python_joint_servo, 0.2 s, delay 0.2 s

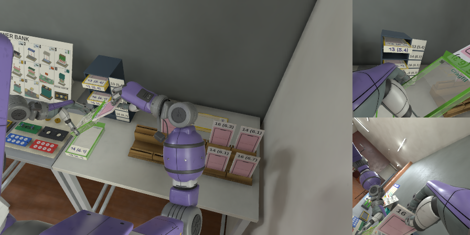R joints 57 23 -8 105 97 -72 -43, 491 -45 335, 24 72 -65, 7 65 75, 0, tips 14 38 124, 23 53 125, 6 54 125, -10 43 56. L joints 87 62 -84 105 79 -24 55, 532 133 153, 0 -70 -72, -100 3 -3, 90, tips 15 8 124, 21 -98 126, 4 -98 125, -13 -97 121. Torso joints 486. Base. Camera -6 -326 857, 68 13 -72, 23 -97 5
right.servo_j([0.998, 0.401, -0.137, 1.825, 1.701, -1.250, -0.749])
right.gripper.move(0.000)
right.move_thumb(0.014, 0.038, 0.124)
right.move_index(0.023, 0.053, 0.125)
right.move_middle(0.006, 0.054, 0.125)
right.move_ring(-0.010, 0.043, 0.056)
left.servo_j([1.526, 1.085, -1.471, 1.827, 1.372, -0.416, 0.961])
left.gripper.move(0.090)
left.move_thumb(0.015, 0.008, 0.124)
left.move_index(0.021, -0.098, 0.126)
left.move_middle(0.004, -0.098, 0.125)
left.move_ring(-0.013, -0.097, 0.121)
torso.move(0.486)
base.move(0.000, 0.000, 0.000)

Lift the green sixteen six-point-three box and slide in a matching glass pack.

right.servo_j([1.059, 0.349, -0.190, 1.645, 1.746, -1.305, -0.816])
right.move_thumb(0.016, 0.048, 0.121)
right.move_index(0.022, 0.048, 0.124)
right.move_middle(0.006, 0.050, 0.123)
left.gripper.move(0.075)
left.move_thumb(0.014, -0.032, 0.126)
left.move_index(0.021, -0.078, 0.128)
left.move_middle(0.004, -0.085, 0.126)
left.move_ring(-0.012, -0.087, 0.122)
